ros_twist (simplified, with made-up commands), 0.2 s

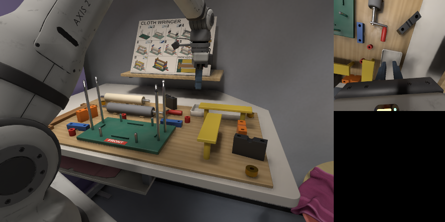R 666 65 126, -1 1 -100, 82 58 -1, 17. Camera 41 -282 299, 73 58 -36, 62 -79 -2

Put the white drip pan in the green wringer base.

twist: {linear: {x: 0.186, y: -0.110, z: -0.102}, angular: {x: -0.01, y: 0.01, z: -0.62}}
gripper: {position: 0.017}
